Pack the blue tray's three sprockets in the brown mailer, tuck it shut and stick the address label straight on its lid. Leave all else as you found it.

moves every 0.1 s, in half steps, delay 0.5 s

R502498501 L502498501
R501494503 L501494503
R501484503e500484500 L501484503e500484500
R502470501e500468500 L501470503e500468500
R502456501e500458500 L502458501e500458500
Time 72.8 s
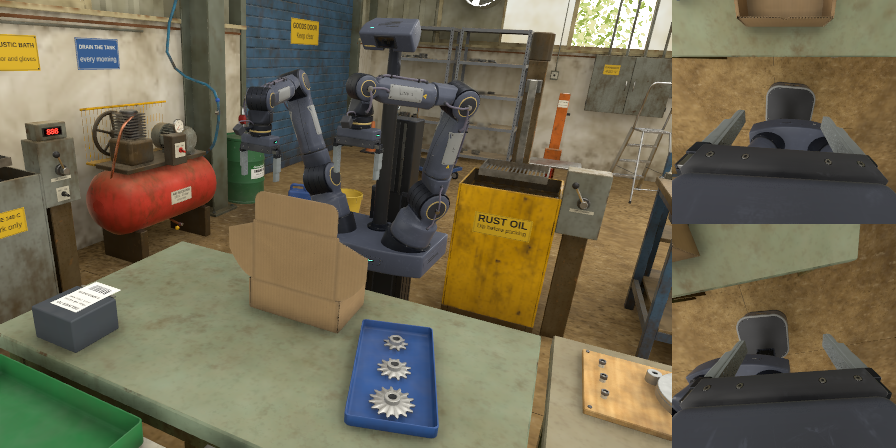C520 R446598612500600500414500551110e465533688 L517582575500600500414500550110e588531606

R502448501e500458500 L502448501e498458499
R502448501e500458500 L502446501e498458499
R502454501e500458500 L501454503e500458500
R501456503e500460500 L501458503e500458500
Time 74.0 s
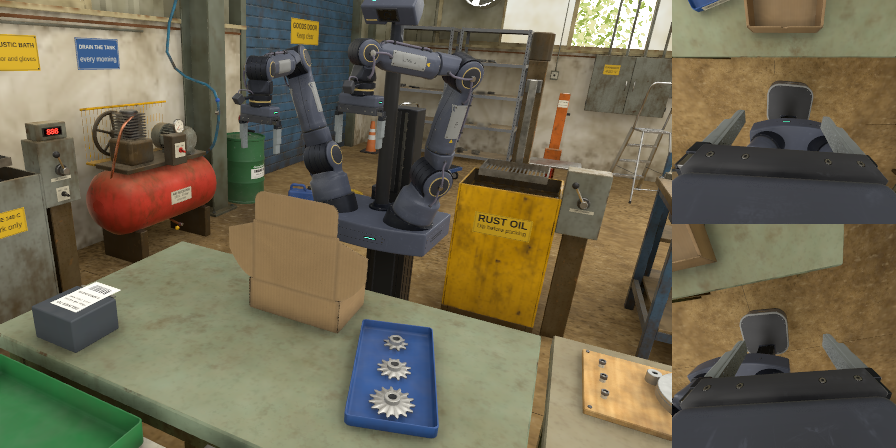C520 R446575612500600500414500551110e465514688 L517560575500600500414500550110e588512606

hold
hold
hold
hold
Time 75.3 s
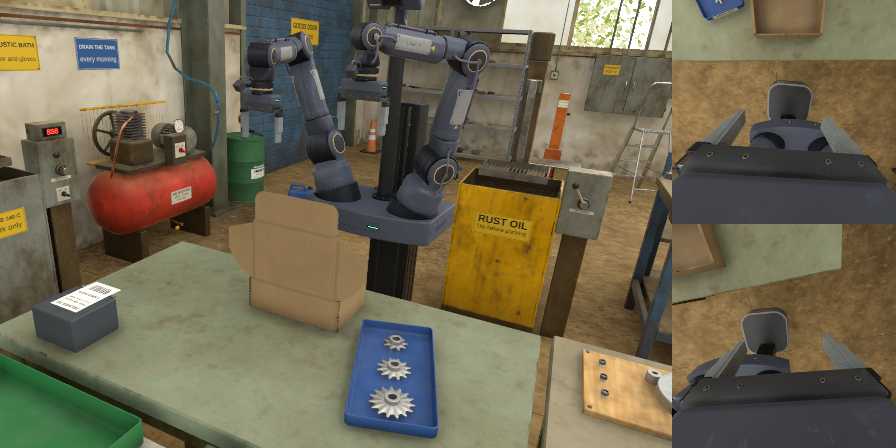C520 R449568606501600500414501551110e468504681 L519552569500600500414501551110e591501599

B515522497
B507510498
hold
hold
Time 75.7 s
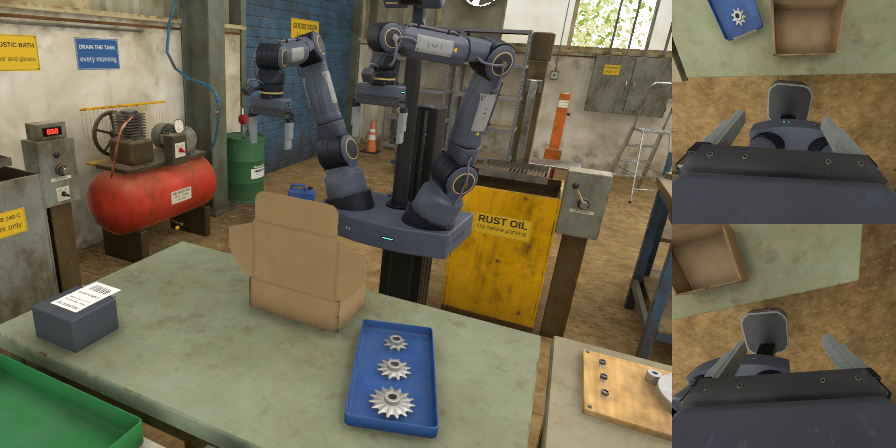C520 R458568585500600500415500553110e478504661 L527553546500600500415500553110e599501576

hold
hold
hold
hold
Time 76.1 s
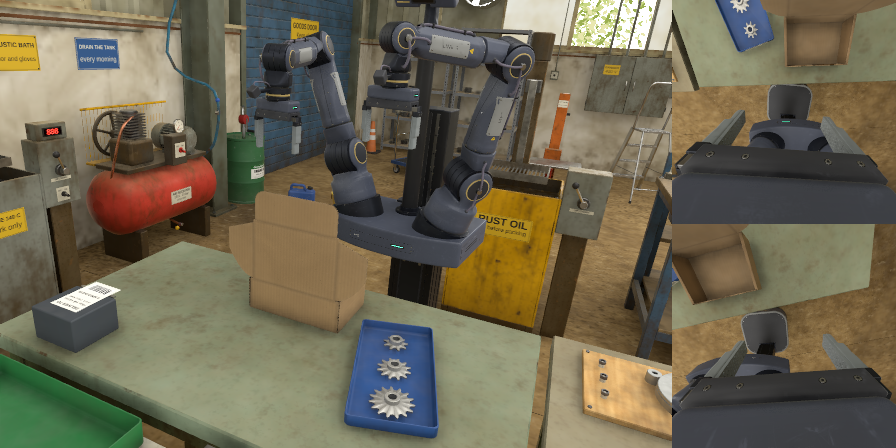C520 R463568574500600500416500553110e484503650 L532553535500600500415500553110e604501565

hold
R501498503498492499460 L506510490500502500460
R500498500496482499460 L513526473499504502460
R500500500494474498460 L523546451497504503460
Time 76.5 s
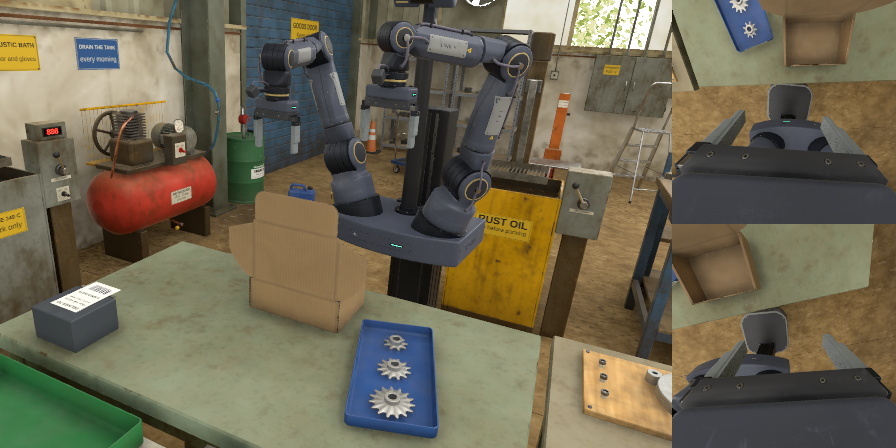C520 R462568575500600500416500554110e484504650 L531552536500600500415500553110e604501565

R500500500492468499500 L529560436497506503500
R499498502490464498500 L532568429497508503460
R499498502493464497460 L532570427494508504469
R499498502493462497460 L534574423494510504500
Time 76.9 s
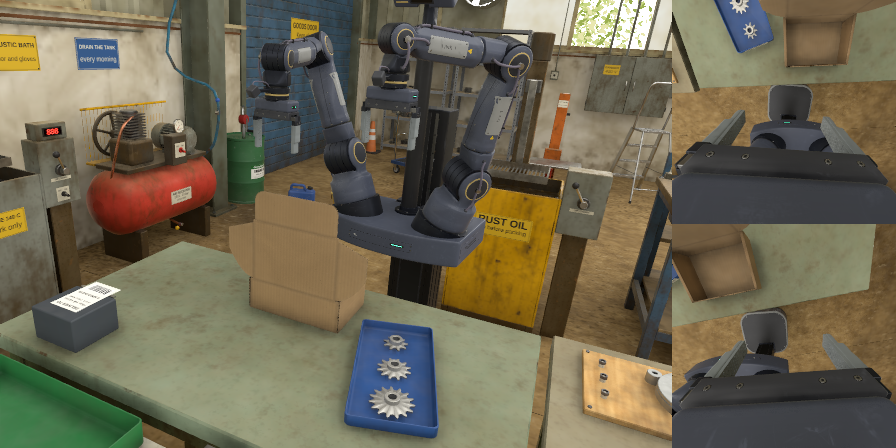C520 R462568575501600499413501550110e484503650 L532554534500600500416500554110e604501564

R500498500492464499467 L533572425494510504500
R498500499490464498500 L530572428496508505500
R495502496491464496500 L526574431496508505500
R491508490493464497500 L518578436495510502500
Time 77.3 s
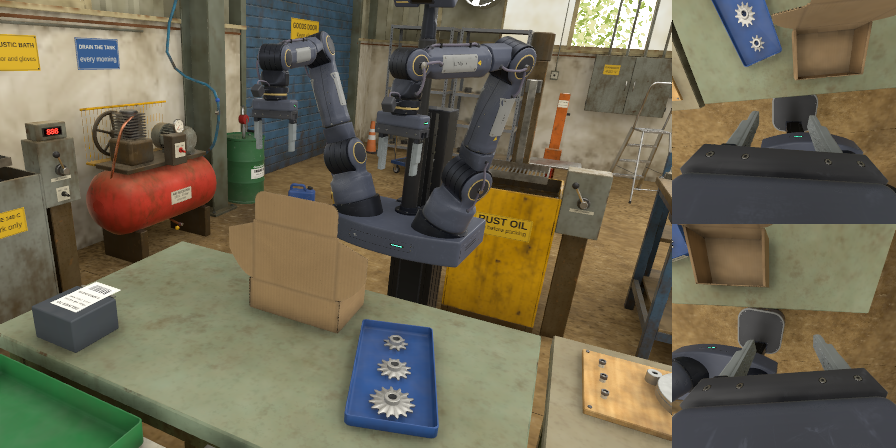C520 R461568575503600494404505527076e485503652 L538568520498600498419499558063e605502563

R487514484493462497500 L512584440494510504500
R483518478492462499500 L505588446494510504500
R478522472490464498500 L501590453494510504500
R473528464491464496500 L492596460493512506500
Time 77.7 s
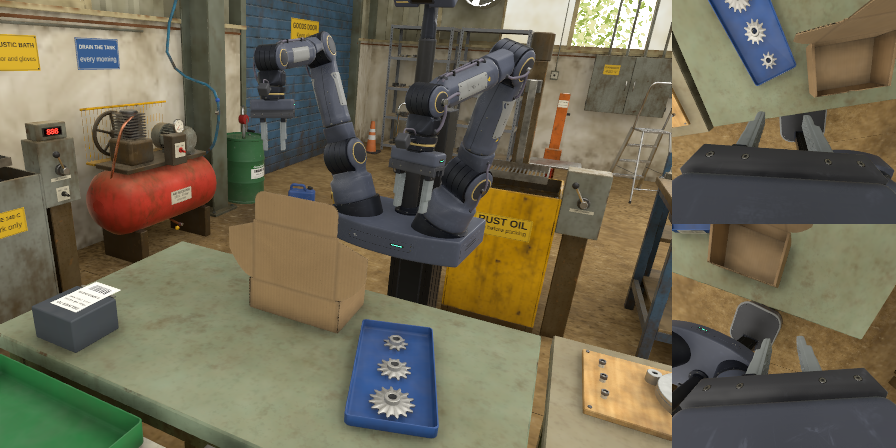C520 R461568574507599489400507499036e486503654 L544584503494600496423499564054e603503558

R469534458493464497500 L486600463493512506500
R463538452492464499500 L483598466493512506500
R461540446490464498500 L484592470493512506500
R456546441490464498500 L487572478494508504500
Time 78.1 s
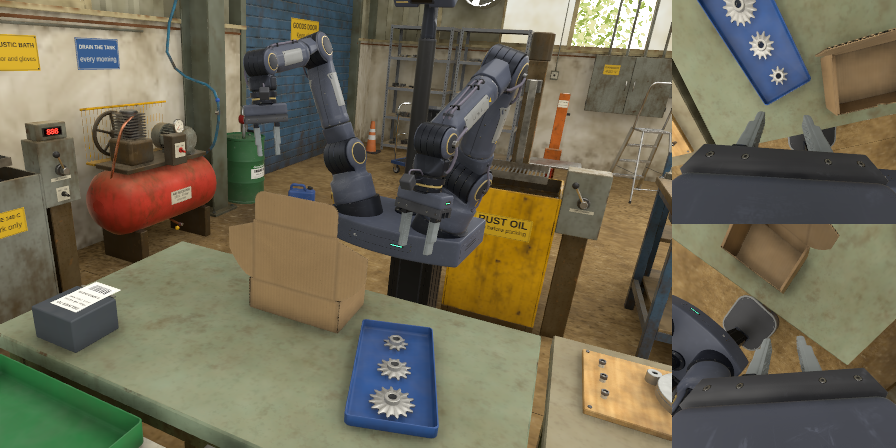C520 R457571570513598486405508471036e483504650 L546603491492599493428499570054e597507549

R455548438490464498500 L490546486497504503500
R455548438492464499500 L494520493
R455548438492464499500 L500506500
R453550437490462498500
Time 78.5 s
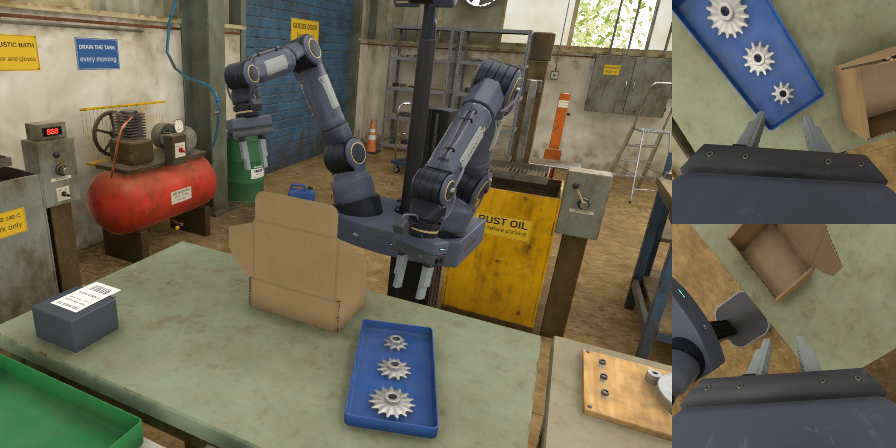C520 R450579560519597484416508446036e474507640 L544624482487599490435499576054e590514536

R454548440490464498500 L501498503500502500500
R465538452492472499500
R475528465494480500500
R487512482497490501500
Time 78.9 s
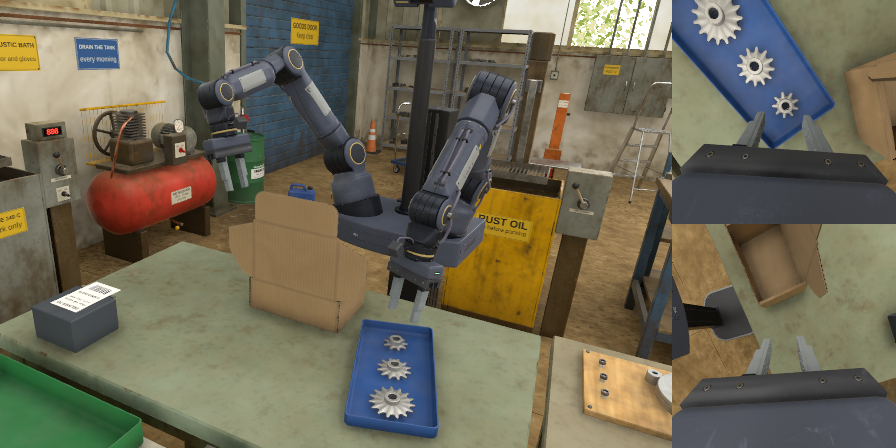C520 R440590546525595484434505425036e462515626 L542633479485598488437500578054e586520529

hold
R502498501500500500500
hold
hold
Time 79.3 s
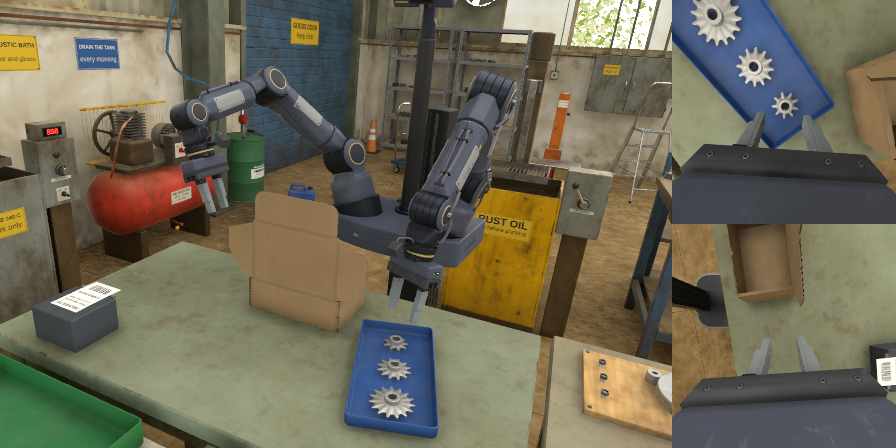C520 R431599534531594486455501411036e452529611 L542633479485598488438500578054e586520529

hold
hold
R503496503
L503498503
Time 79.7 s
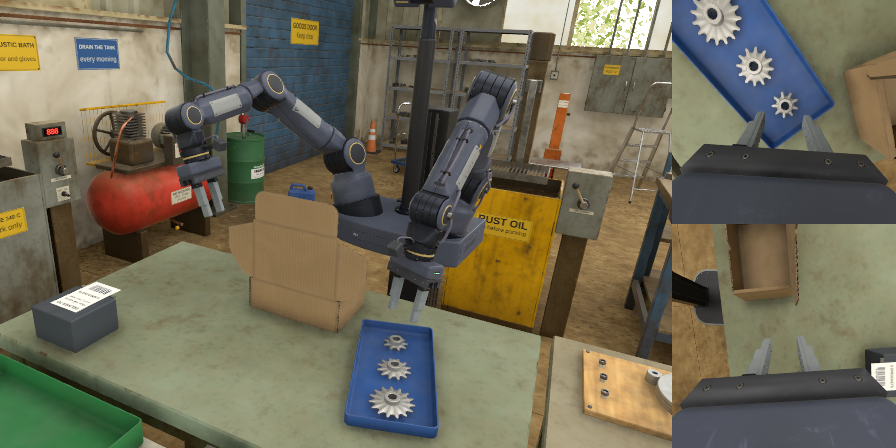C520 R430601532531594486457501410036e451533608 L542633480485598488438500578054e586520529

hold
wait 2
L496520499
L492544499
R502498501 L490562498
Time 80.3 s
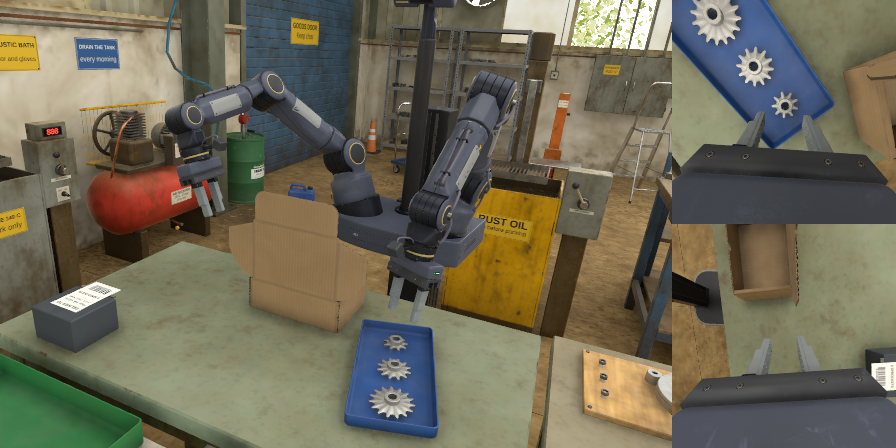C520 R430600533531594486457501410036e451532608 L542633480485598489438500578054e586520530

L493566497
L496548499
L499528502
L501510503
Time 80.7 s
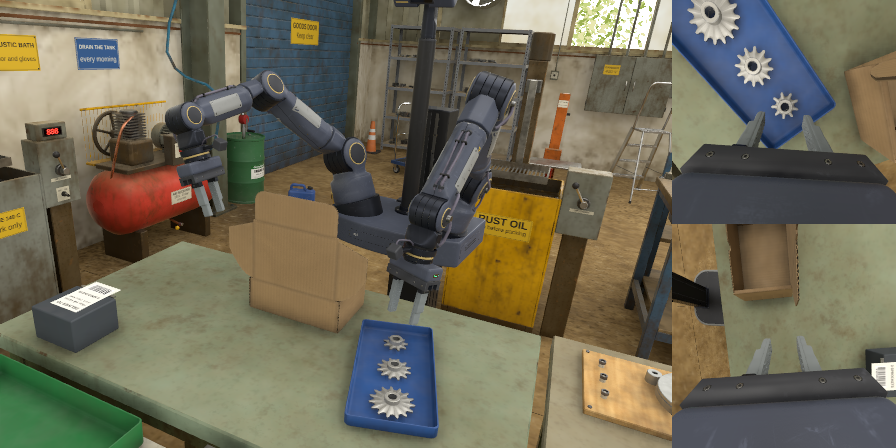C520 R430600533531594486457501410036e451532608 L541636479485598489438500579054e586521529

hold
hold
L502498501500500500460
L502498501500500500460
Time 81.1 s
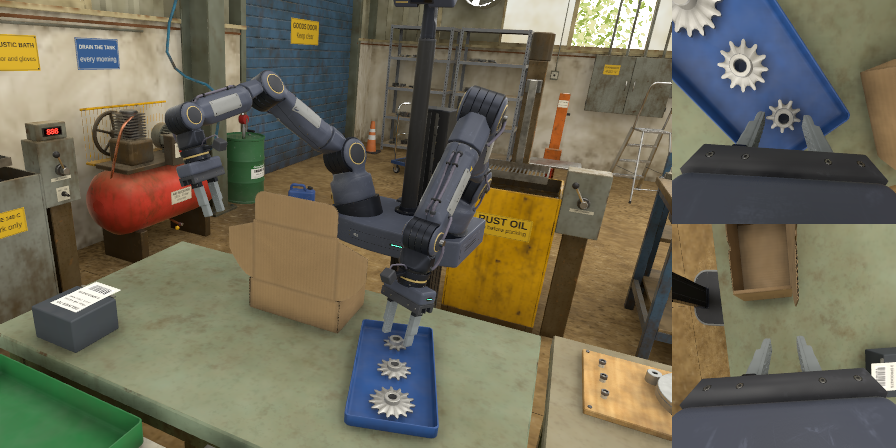C520 R430600532531594486457501410036e451532608 L540648479485598489438500578054e581528523

L501498503500500500460
L501498503498500499460
L499498502498500499466
hold
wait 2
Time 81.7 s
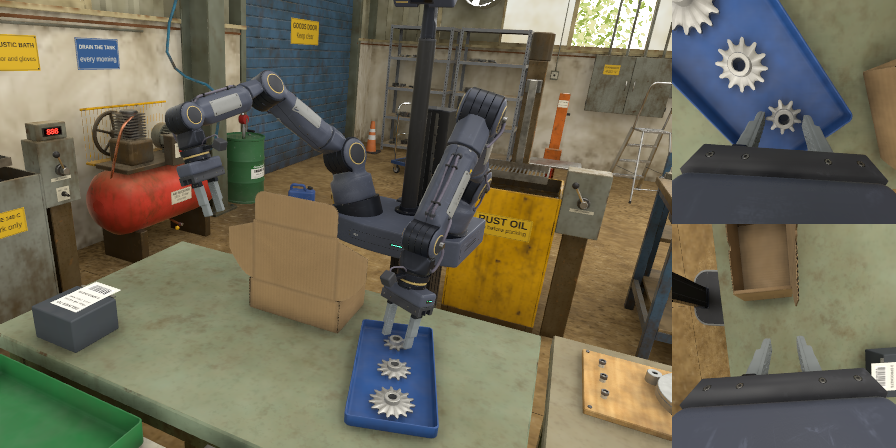C520 R430600533531594486457501410036e451532608 L540649479485598489438500578048e580529522

hold
hold
L502480501
L504458501
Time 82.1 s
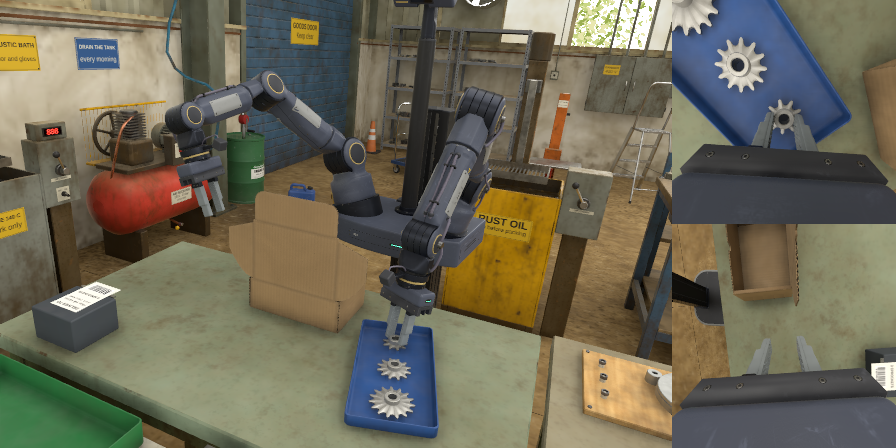C520 R430600533531594486457501410036e451532608 L539649479485598488438500578028e579529522

L506434511500496500500
L510420523500490500500
L520418544500480500500
L524428561502474501500
L505446566502472501500
L479460567500474500500
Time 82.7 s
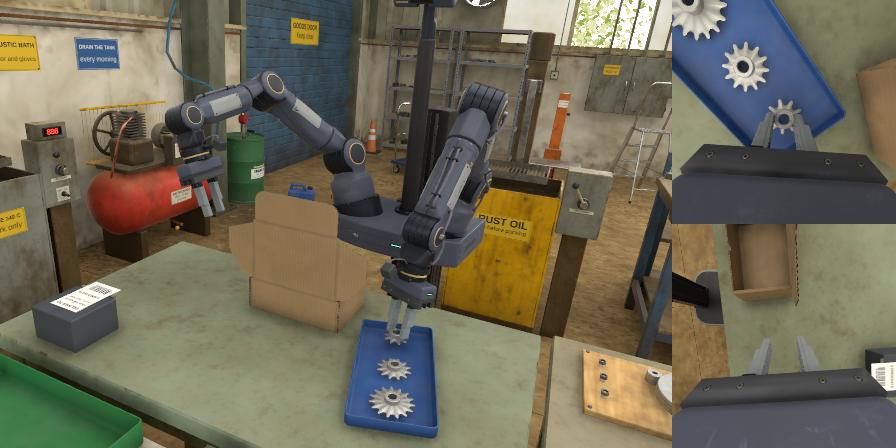C520 R430600532531594486457501410036e451532608 L540643479485598488438500578028e581527524

L446478563500480500500
L422494558500486500500
L407500559500488500500
L405502558500488500500
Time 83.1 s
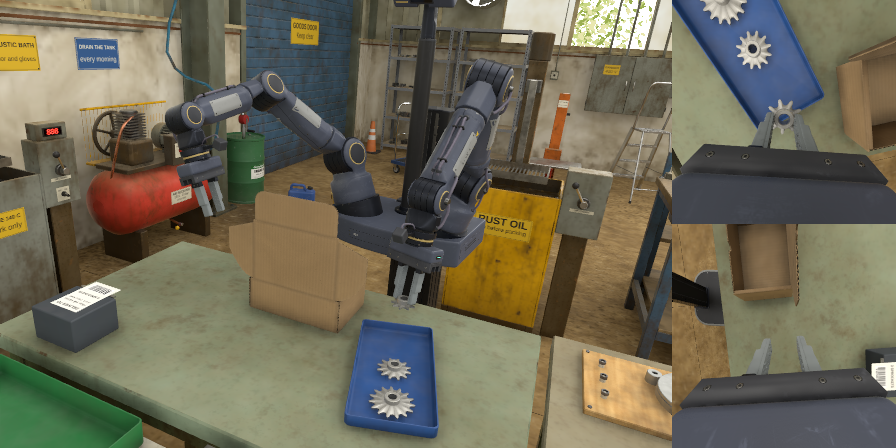C520 R430600533531594486457501410036e451532608 L543627489487598486426500568028e586514537

L408502557500488500500
L405502558500488500500
L408500555499488502500
L411500554501488503500
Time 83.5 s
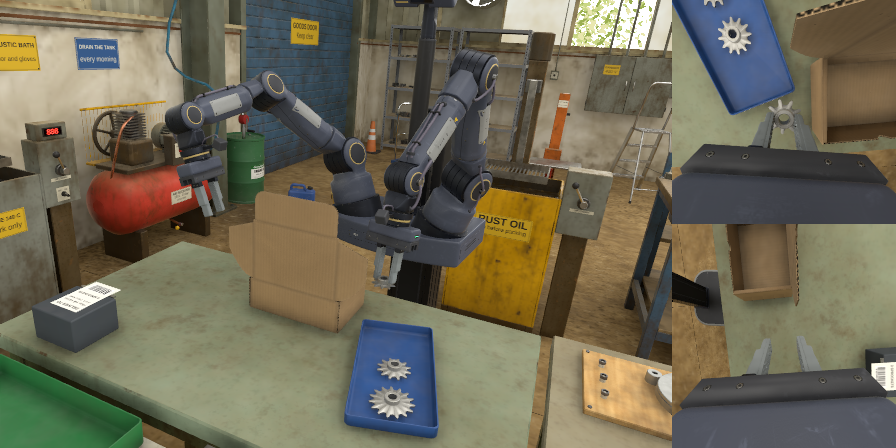C520 R430600533531594486457501410036e451533608 L530624502489598484417500556028e580509547

L427502545502490501500
L449500532500494500500
L477498515499498502500
L494498504
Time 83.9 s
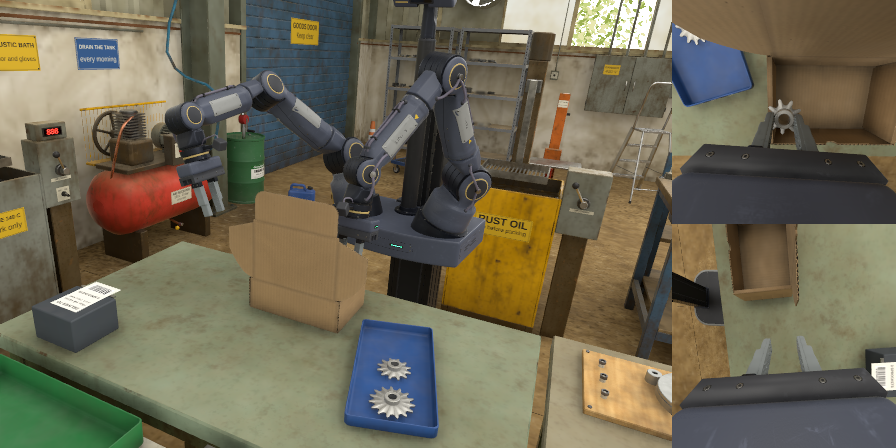C520 R430600533531594486457501410036e451532608 L509624514491598483413501548028e563511554

hold
hold
L504498501
hold
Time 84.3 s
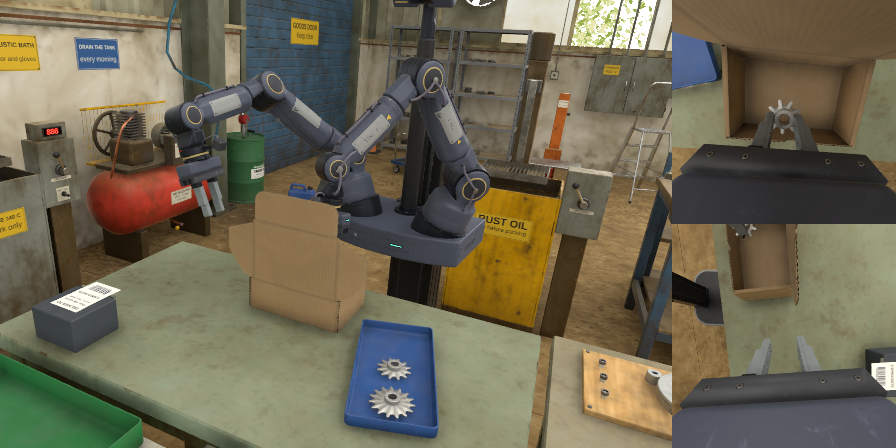C520 R430600533531594486457501410036e451532608 L495625522492598483410500543028e552515560

L504508501
L503524499
L503552499
L502580501
L501590503
L502576501
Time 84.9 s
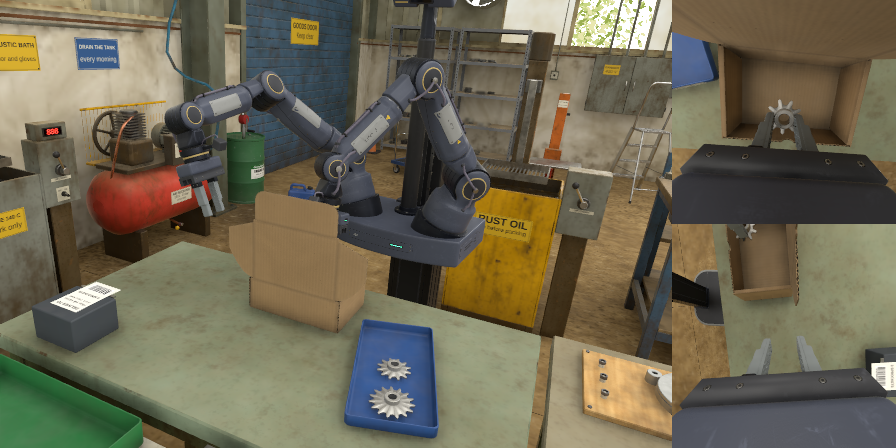C520 R430600533531594486457501410036e451532608 L495625523492598483410500543028e552515561

L502552501
L502526501
L502512501500500500515
hold
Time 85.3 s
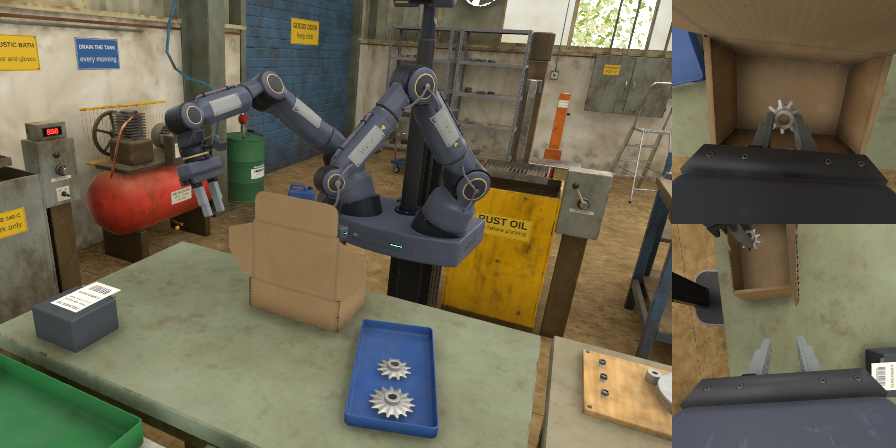C520 R430600533531594486457501410036e451532608 L495636522492598483410500543028e546521559

hold
hold
hold
hold
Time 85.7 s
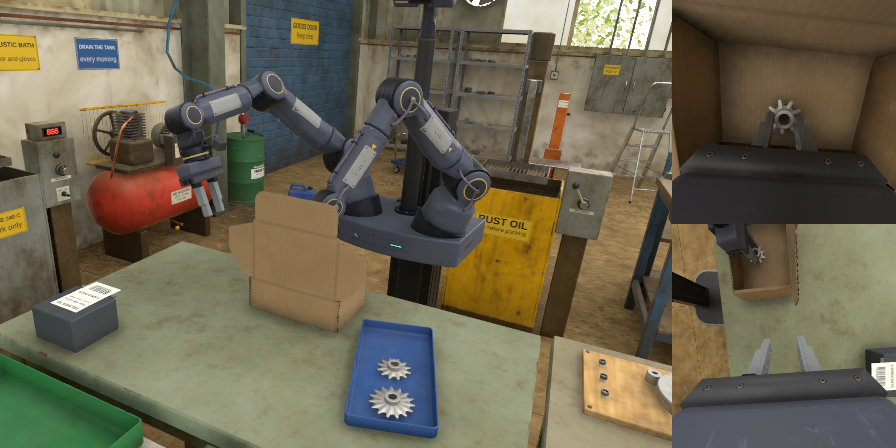C520 R430600533531594486457501410036e451532608 L494649522492598483410500543028e539528556

hold
hold
hold
hold
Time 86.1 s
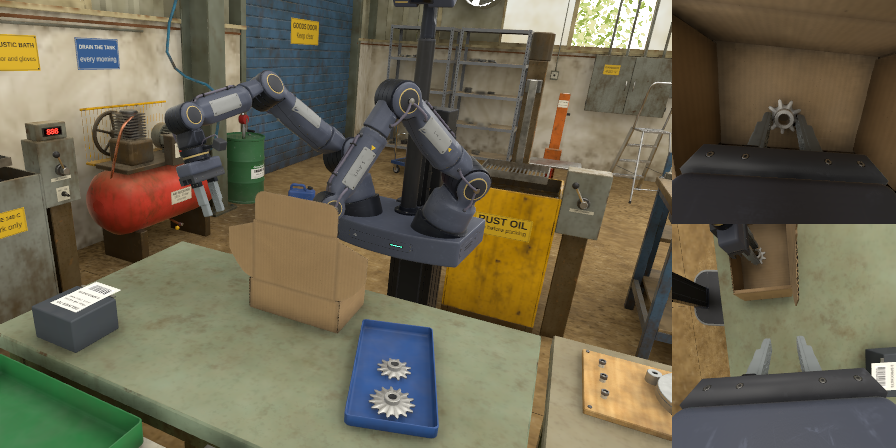C520 R430600533531594486457501410036e451532608 L494649522492598483410500543042e539528556

L504500500
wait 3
L502472501
L502444501
L504416500
L509404499
L521412491
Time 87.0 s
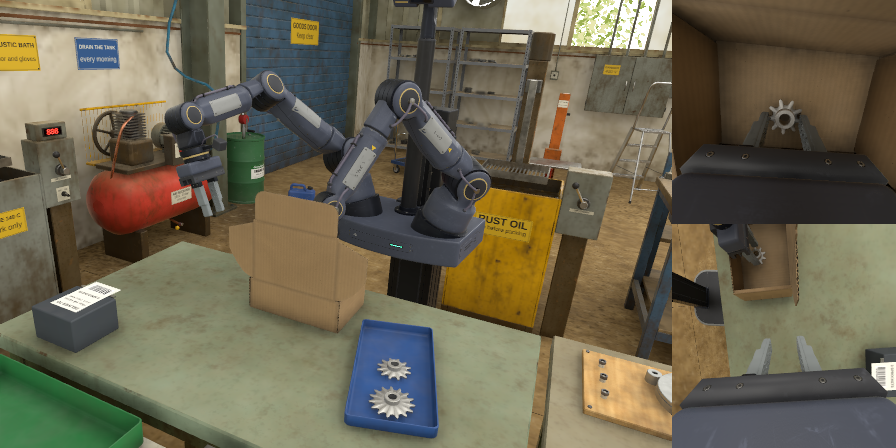C520 R430600533531594486457501410036e451532608 L495649522492598483410500543043e539528556

L538432478
L560458465
L580478453
L593492448
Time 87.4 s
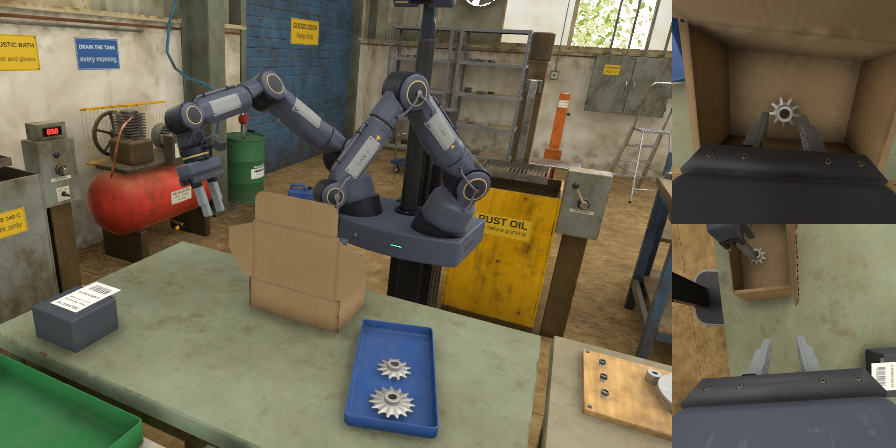C520 R430600533531594486457501410036e451532608 L495639522492598483410500543043e545522558

L595498447500498500500
L598500445
L598500445
L596500445
